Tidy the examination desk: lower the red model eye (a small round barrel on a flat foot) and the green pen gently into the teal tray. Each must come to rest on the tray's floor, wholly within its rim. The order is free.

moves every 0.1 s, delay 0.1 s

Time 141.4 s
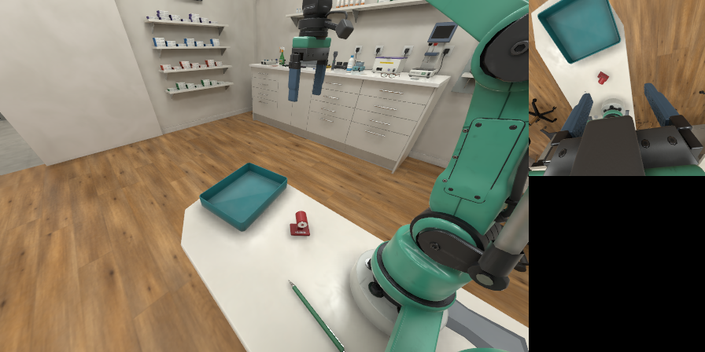C536 R526524360500600500572500569076

hold
R500503497
R499507492500501499500
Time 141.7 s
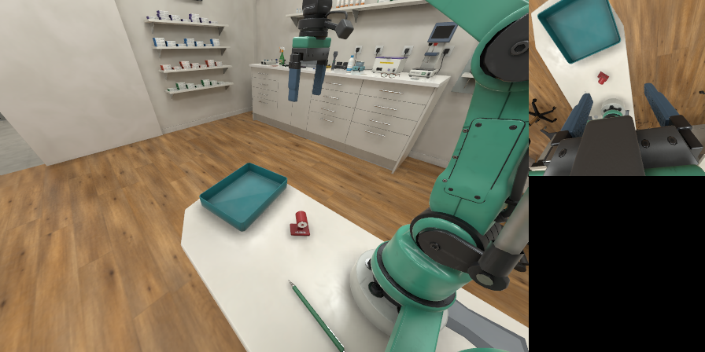C536 R526524360500600500572500569076

R498515483499501497500
R498524473499502496500
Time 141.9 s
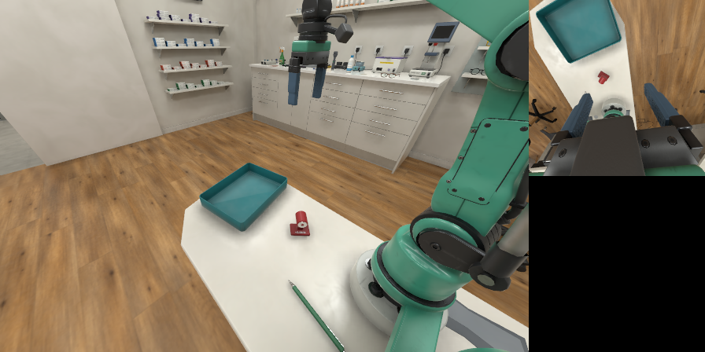C536 R526526357501600500573499568076

R497531466499503495500
R496535462499503494500
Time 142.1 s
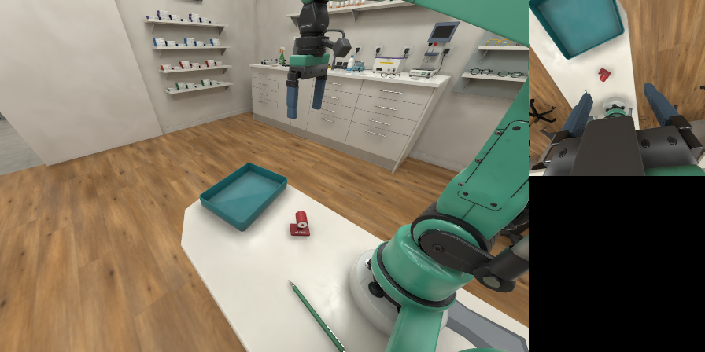C536 R525532351504600500574497567076

R496537460499503493500
R497537459498503493500
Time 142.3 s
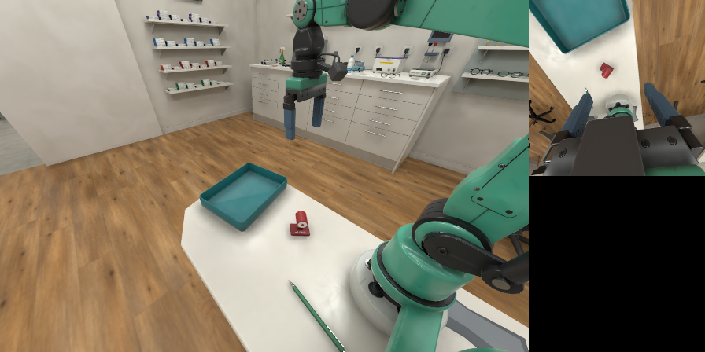C536 R524540343509600499575494566076

R497537459498503494500
R496537459498503494500
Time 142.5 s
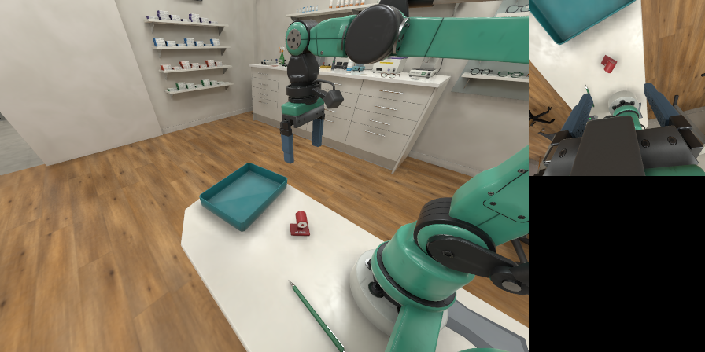C536 R524546336513599498576492565076

R496537459498503494500
R496537459498503494460
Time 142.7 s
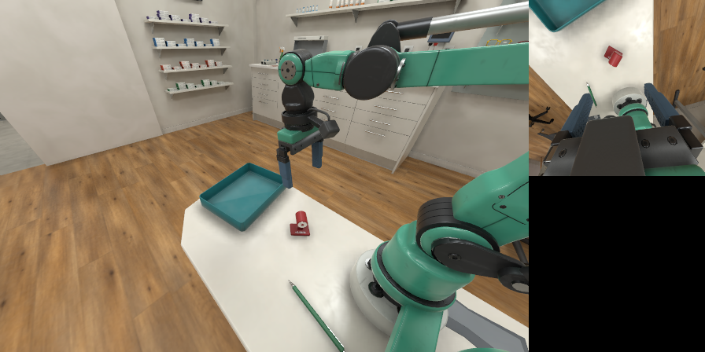C536 R523556325518598496577488563076

R496537459498503494460
R496536459497504494460
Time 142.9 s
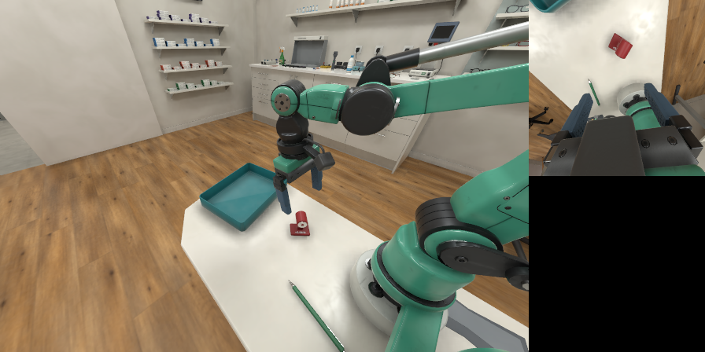C536 R522564316523597495578485561076

R495537459497504494460
R495537459497503494467
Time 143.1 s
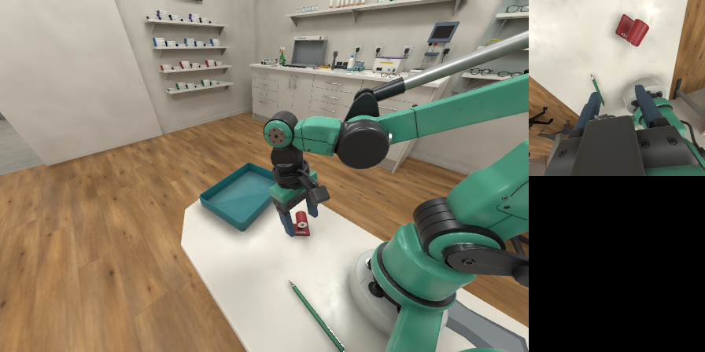C536 R522570310526596493579483560051

R496536463498503495500
R496534470498502496500
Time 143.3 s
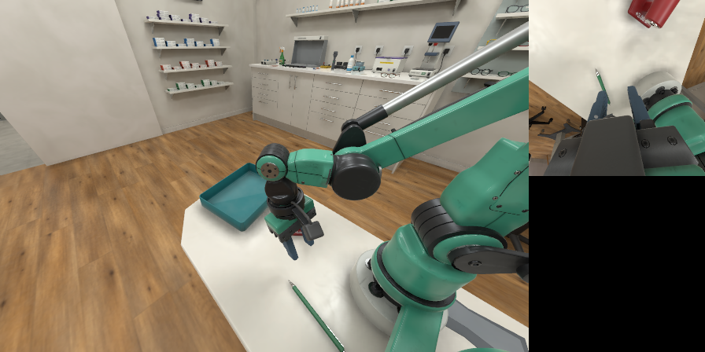C536 R521580299531595491579480558020

R497527480498502497500
R498518490
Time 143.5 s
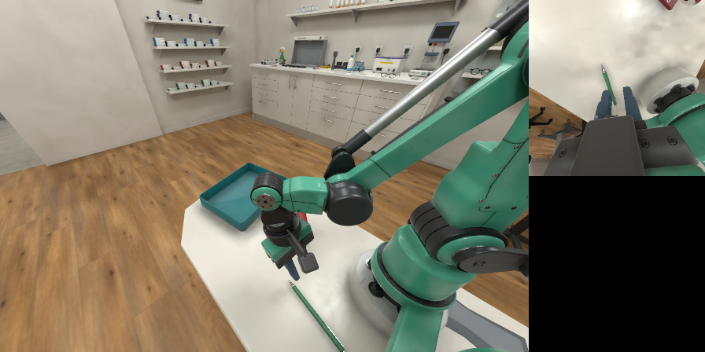C536 R520587294533594489579478557018

R499509497
hold
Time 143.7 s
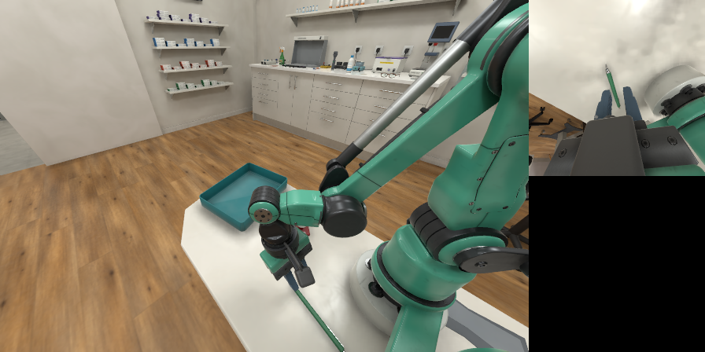C536 R520590292534593488580478556018

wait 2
R500500500
R500502500
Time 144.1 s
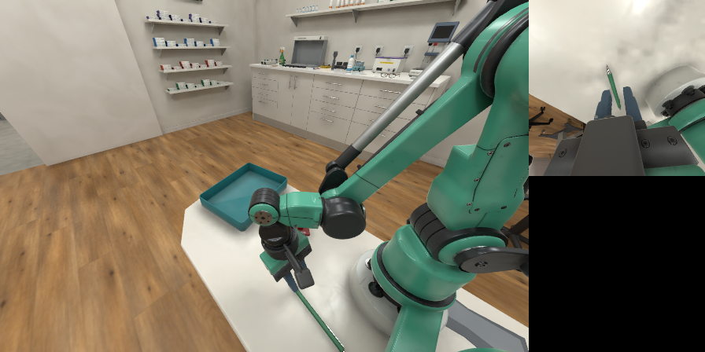C536 R520590292534593488580478556018

R499509500499500501500
R499517501
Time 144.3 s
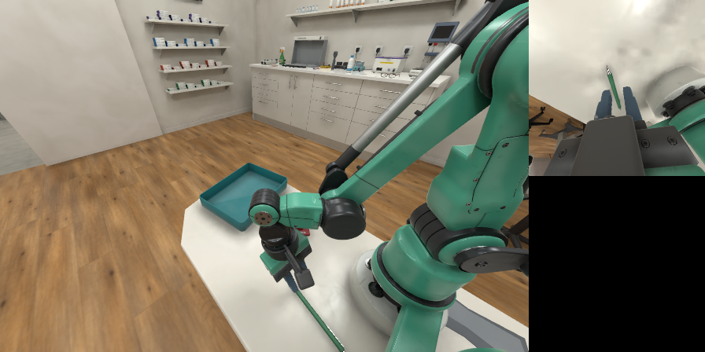C536 R520591292534593488580478556018

R500520501499499501500
R500518500500499501482
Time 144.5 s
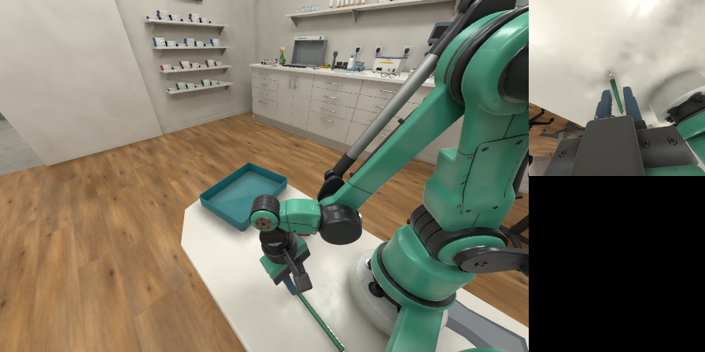C536 R520594292533593487580479556018

R500513500
R500508500
